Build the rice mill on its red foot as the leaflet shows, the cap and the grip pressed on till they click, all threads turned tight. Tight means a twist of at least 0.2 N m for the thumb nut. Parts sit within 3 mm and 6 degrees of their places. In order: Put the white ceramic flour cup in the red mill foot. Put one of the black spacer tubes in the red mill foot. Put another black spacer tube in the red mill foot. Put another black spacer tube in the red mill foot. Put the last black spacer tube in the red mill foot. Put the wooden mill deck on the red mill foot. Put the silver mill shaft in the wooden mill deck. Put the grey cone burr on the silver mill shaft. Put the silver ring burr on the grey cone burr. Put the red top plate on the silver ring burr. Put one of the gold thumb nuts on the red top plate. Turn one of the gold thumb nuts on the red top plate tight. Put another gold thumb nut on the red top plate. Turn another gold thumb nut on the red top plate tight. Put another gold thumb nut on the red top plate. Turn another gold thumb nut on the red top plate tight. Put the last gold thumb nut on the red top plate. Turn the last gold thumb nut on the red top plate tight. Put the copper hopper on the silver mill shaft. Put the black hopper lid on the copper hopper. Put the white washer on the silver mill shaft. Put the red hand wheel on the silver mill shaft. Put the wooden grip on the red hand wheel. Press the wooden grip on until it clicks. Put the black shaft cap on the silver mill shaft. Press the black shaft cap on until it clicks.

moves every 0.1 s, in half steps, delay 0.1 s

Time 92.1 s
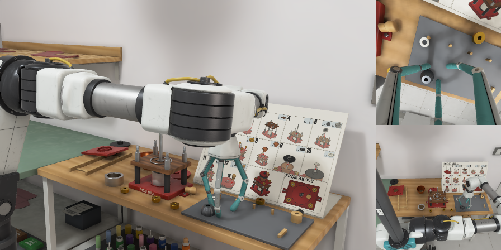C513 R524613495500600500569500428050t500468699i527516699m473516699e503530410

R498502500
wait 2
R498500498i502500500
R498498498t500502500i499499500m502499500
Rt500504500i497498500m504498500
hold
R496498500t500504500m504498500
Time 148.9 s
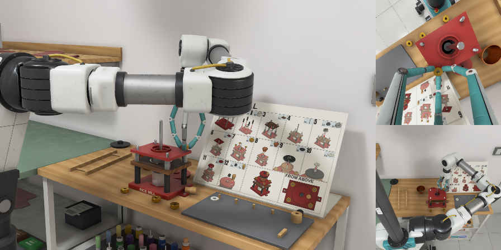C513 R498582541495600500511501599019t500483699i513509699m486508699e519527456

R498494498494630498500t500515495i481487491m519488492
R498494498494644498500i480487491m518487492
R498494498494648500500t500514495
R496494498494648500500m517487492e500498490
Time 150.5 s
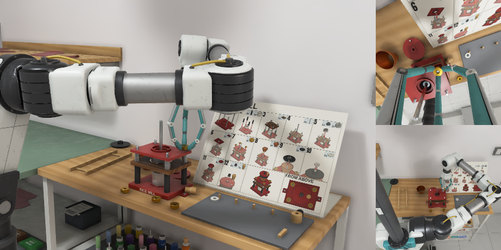C513 R498583540495600500487499401019t500483699i513508699m487507699e519525455

R498494498492650500500
R498494500492650498500
R498494500492650498500e500496492
R498494498492650498500
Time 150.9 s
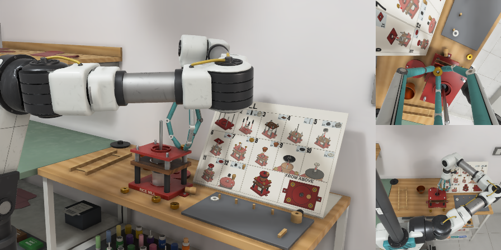C513 R498583540495600500418496443019t500483698i513508699m486507699e519524455

R498494498492650500500t500514496m519487491
R498494498492650500500
R498494498492650500500
R498494498492650500500t500511497i487490495m515490494e500494492
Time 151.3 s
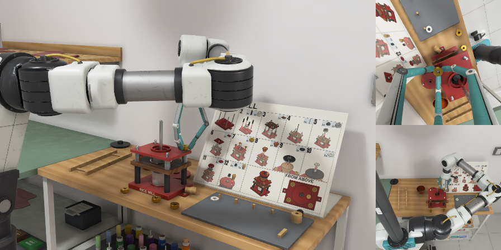C513 R498583541495600500403495522019t500483699i513508699m486508699e518524455

R498494498492650498500t500503499i495496498m505496498
R498494498494636498500t500499500i500500499m499500500
R498496498498560500500t500498500i500501500m499500500
R498496498502470500500t500498500i501501500m498500500
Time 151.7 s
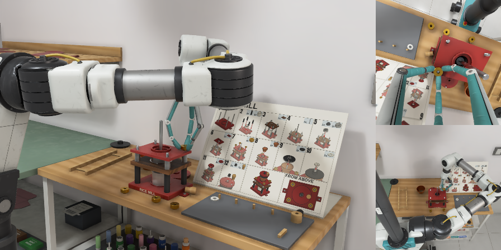C513 R498582541495600500447498585022t500482699i514509699m485510699e518523454

R498498498504398500500t500498500i501501500
R498498498506366500500i502501500m498500500e500502498
R498498498506354500500
R498498498508352500500
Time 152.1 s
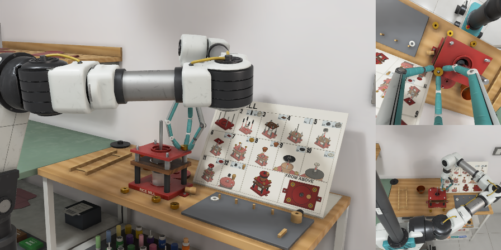C513 R499582541495600500414496550027t500480699i516511699m483510699e518523455

R496498500508350500500t500499500i502501500m498501500
R496498500508350500500
R496498500508350500500i502500500e500502496
R496496500508352500500t500499501
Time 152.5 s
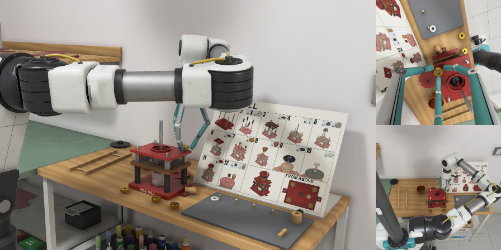C513 R498582541495600500405495470030t500479699i518512700m481511700e519524455

R496496498508352500500
R496496498508352500500
R498498498508350500500
R498498500508350500500e500502494
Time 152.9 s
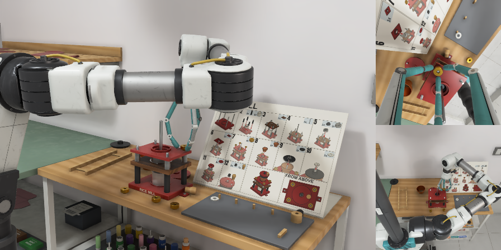C513 R498582541495600500457498410031t500478700i519511700m481511700e519525455

R498498500508350500500
R496496500508352500500
R496498498508352500500
R496498498508352500500
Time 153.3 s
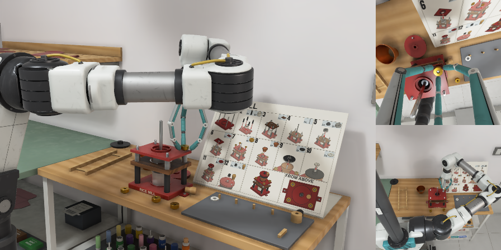C513 R498582541495600500538502407031t500478700i519511700m481511700e519525455

R498498498508350500500e500502494
R498496500508350500500
R498496500508350500500
R496496500508352500500
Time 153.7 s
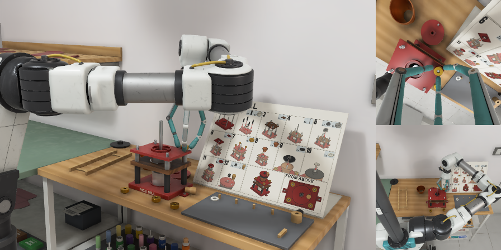C513 R499582540495600500594505465031t500478700i519511700m481511700e519525455

R496498500508352500500
R496498500508352500500e500502494
R498498500508350500500
R498498500508350500500t500504500i498498500m503499500
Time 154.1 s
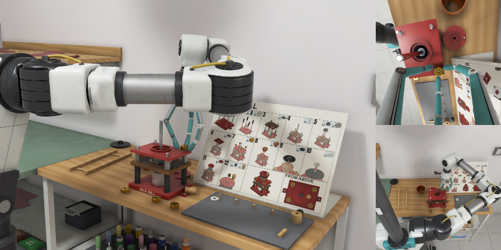C513 R498582541495600500589505545031t500478700i519511700m481511700e519526455

R498498498508350500500t500506500i496497500m505498500
R498498498506358500500i496498500m504498500
R496496500506398500500t500503499i496498499m504498499e500500494
R496496500502442500500t500509497i489493496m510494496
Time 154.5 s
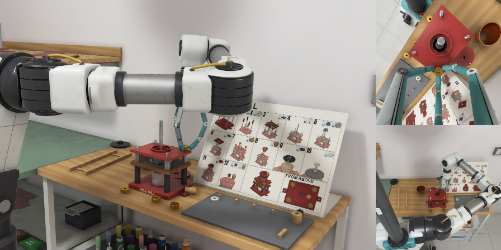C513 R499582541495600500529501596023t500483700i516510700m484509700e519527455

Rt500514495i482488493m518490493
Rt500515495i481487492m521490492
Rt500514495m521491492
Ri481487492m521492492
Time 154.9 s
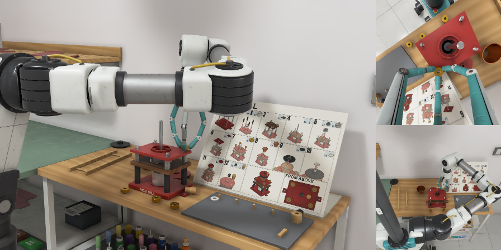C513 R499582541495600500512501599019t500485699i514509699m485507699e519526455

R496496498500524498500i482486492m520493492
R496496500498568498500
R496496500496610498500
R496496500494636500500i480488491
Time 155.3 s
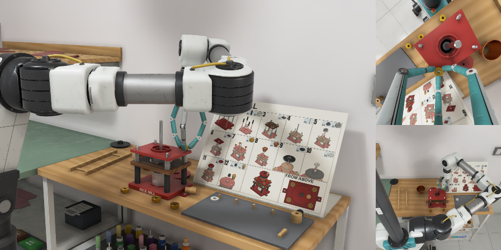C513 R499582540495600500531501595019t500485699i516507699m487509698e519526455

R494496500492646500500e500496494
R496496502492648500500i479490491m517490493
R496496502492648500500
R496496502494648500500
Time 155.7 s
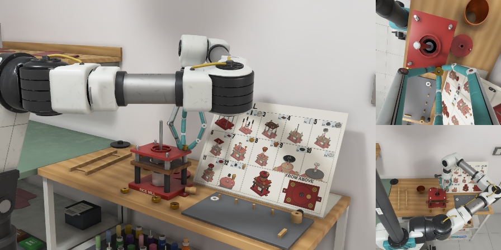C513 R498583540495600500590505544019t500485699i516507699m487508698e519525455

R496496502494650498500
R498496502494650498500e500498492
R498496502492650498500
R500496502492650500500
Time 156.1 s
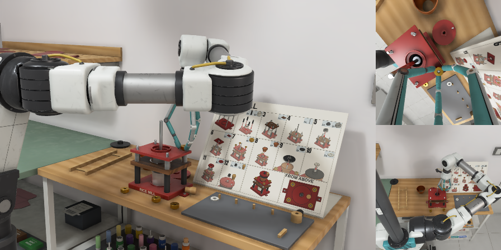C513 R498583541495600500593505464019t500485699i515508699m487508699e519525455

R500496502492650500500e500494494
R500496500494650500500
R500496500494650498500
R500496500492650498500m520491492
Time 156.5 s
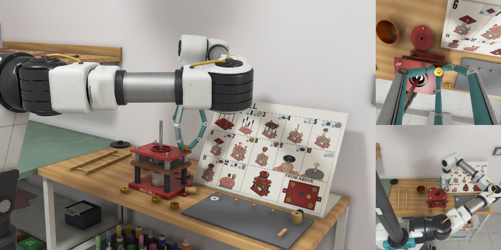C513 R498583541495600500536502407019t500485699i515508698m486508699e519524455

R500496498492650500500
R500496498492650500500e500498492
R502496498492650500500
R500496496492650500500
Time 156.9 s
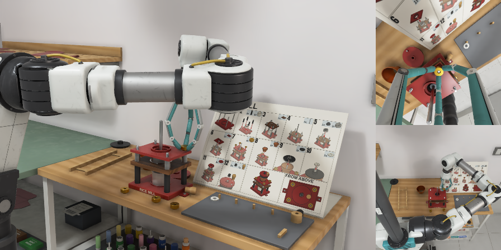C513 R498583541495600500456498410019t500485698i515508698m487509699e519524455

R500496496492650500500i479490492
R500496496492650500500e500496490
R498496496492648500500
R498496496492648500500
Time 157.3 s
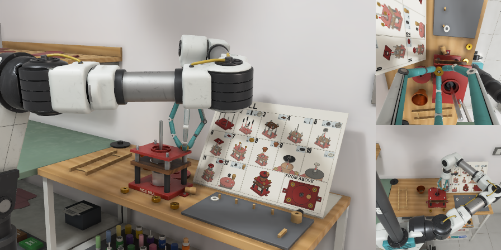C513 R499583541495600500404495472019t500486698i515509699m487509699e518524455

R496496496492650500500
R496496496492650500500
R496496496492650500500t500506498i489494496m510495496e500496492
R496496496492648500500t500499500i499500500m500500501
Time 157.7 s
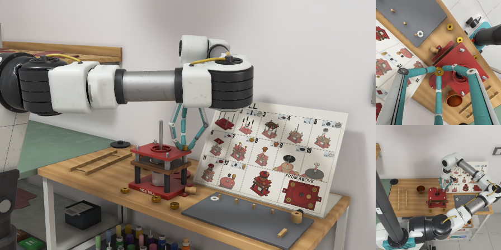C513 R499583541495600500414496552019t500486698i515509699m487509699e519524454

Ri501500500m499500500
R496496498500512500500t500499500i501501500m499501500
R496496500504430500500t500498500i501501500m499500499
R496498502506378500500t500498500i502502500m498501500
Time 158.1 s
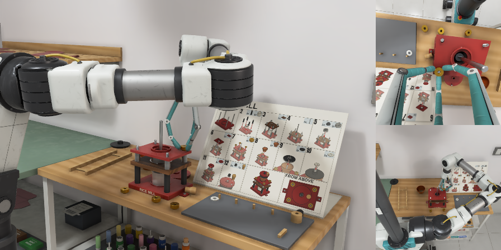C513 R499583540495600500444497583024t500483699i517510699m484510699e518523454

R496498500506358500500t500498500m498501500e500500500
R496498500506352500500i500500499
R496496500508352500500t500498500i501500500
R496498500508352500500t500497501m499500500
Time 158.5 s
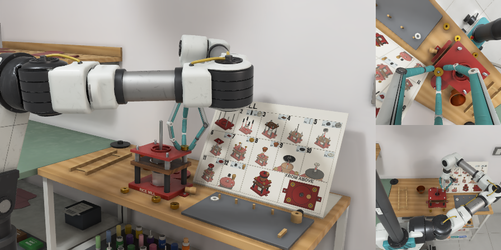C513 R499583541495600500402495521028t500481699i518511699m482511699e518523455

R498498500508352500500
R498498498508350500500m499500500e500502492
R498496498508350500500
R496498498508350500500
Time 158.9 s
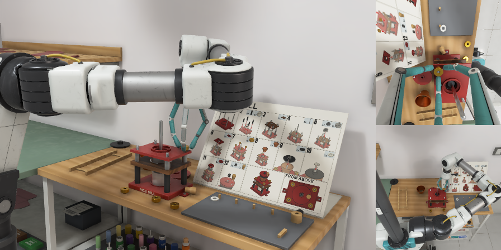C513 R499583541495600500418496443031t500478699i519511699m481511699e519524455

R496496500508350500500
R496498500508352500500
R498498500508352500500e500502494
R498498498508352500500
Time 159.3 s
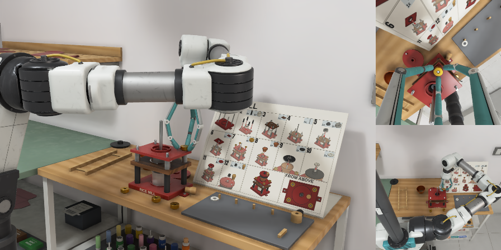C513 R498583541495600500487499401031t500478699i519511699m481511699e519525455

R498496498508350500500
R496498498508350500500
R496498500508350500500
R496498500508352500500e500502494
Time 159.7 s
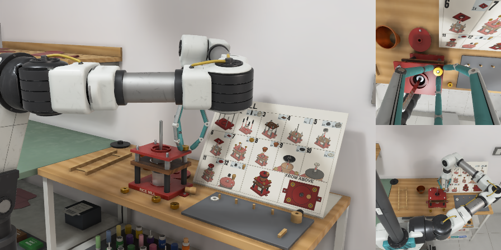C513 R499583541495600500564503423031t500478699i519511699m481511699e519525455

R498496500508352500500
R498496500508352500500
R498498500508350500500
R498498500508350500500
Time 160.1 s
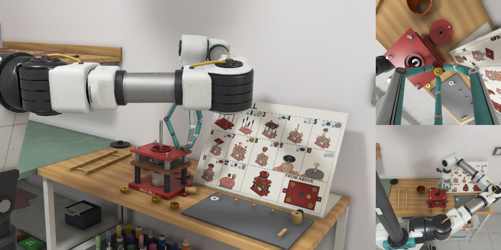C513 R499582541495600500600505495031t500478699i519511699m481511699e519525455

R496498500508350500500e500502496
R496498498508352500500
R496496498508352500500t500505500i496498500m504497500
R496498498508352500500
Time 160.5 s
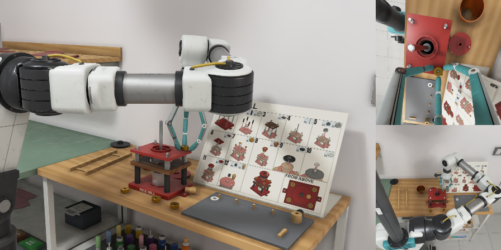C513 R499583541495600500571504570031t500478700i519511699m481511699e519526455

R498498500506374500500t500504500m504498500
R498498500504418498500t500503499i497498499m503498499
Rt500509497i490494496m511494496
Rt500511496i487492495m514493495
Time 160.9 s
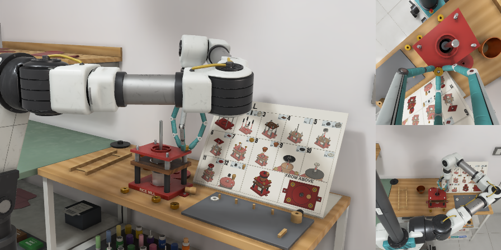C513 R499583541495600500515501599022t500483699i515510699m485508699e519527455

hold
Ri488491496
R496496500500508500500
R496496500498546500500e500496492
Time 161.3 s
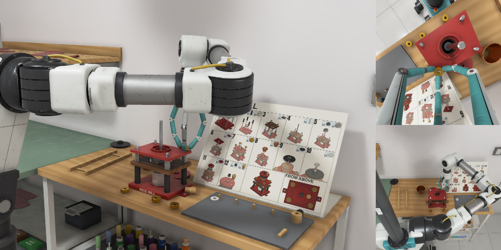C513 R499583541495600500512500599019t500484699i515509699m486507699e519527455

R496496500496590500500i488491495m512495495
R496496500494626500500
R494496500492642500500
R494496500492648500500e500494494
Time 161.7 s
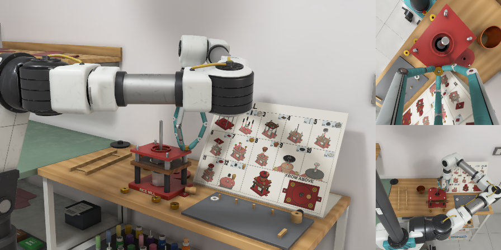C513 R499583541495600500557503582019t500484699i515508699m487507698e519526455

R494496500492650500500t500511497i486492495m512494496
R496496500494650500500t500512496i484491494m514492495
R496496500494650498500t500514495i482490493m516491493
R496496500494650498500t500514495i482489493m518490493
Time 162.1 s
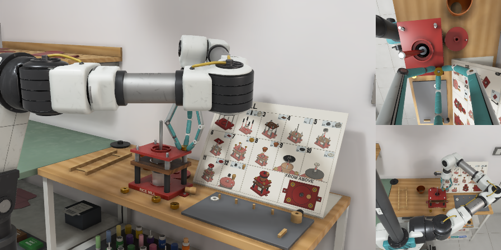C513 R498583540495600500599505514019t500484699i515509699m486507699e519525455

R496496502492650500500e500496496
R496496502492650500500m518491493
R498496502492650500500
R498496500492650500500
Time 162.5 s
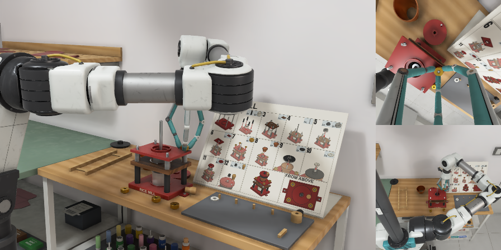C513 R498583541495600500577504436019t500485698i514509699m486507699e519525455

R498496500492648500500
R498496500494636500500e500498492
R498496500494622500500
R498496500494612498500
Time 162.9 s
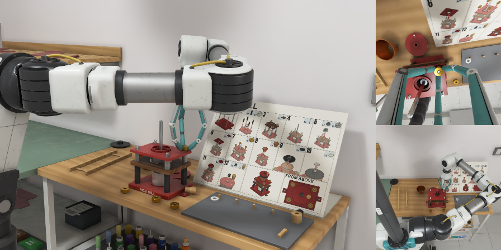C513 R498583541495600500508500400019t500485698i514509699m486507699e519525455

R498496500494606500500
R498496500494604500500
R498496498496604500500i482488492e498496496
R498496498496604500500
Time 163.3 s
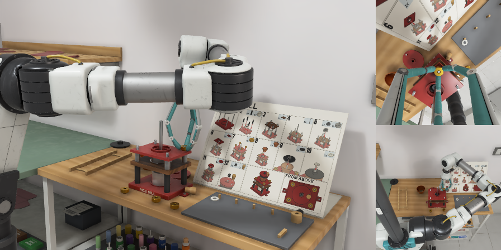C513 R498583541495600500451497413019t500485698i515509699m487508699e519525455

R498496498496604500500
R498496498494604500500
R498496498494604500500
R498496498494604500500
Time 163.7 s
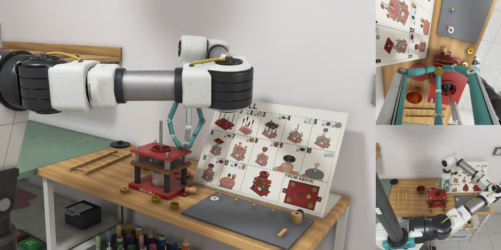C513 R498583541495600500412495454019t500485698i515508699m487508699e518524455

R498496498494604500500e500492496
R498496496494604500500i479490492m516488493
R498496496494600500500
R496496496496582500500i477493492m514486493
